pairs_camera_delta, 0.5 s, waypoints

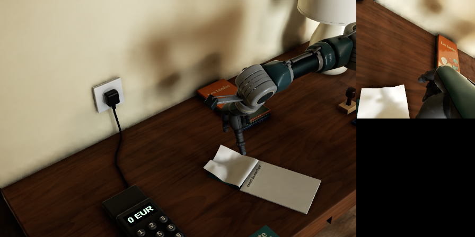R 146 53 1189, 10 87 48, -30 -44 85, 72, tips 18 -12 123, 15 106 124, 6 43 76, -10 40 66, -21 39 62. Camera 1758, -6 -78 -62

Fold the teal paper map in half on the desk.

position x=+7 y=+12 z=+9 rotation rx=-1.1 ry=-5.3 rz=-4.7 grip=-26 thumb thumb_x=-3 thumb_y=+16 thumb_z=+1 index index_x=+0 index_y=-19 index_z=+2 middle middle_x=+0 middle_y=+0 middle_z=-2 ring ring_x=+0 ring_y=+0 ring_z=-1 little little_x=+0 little_y=+0 little_z=-2
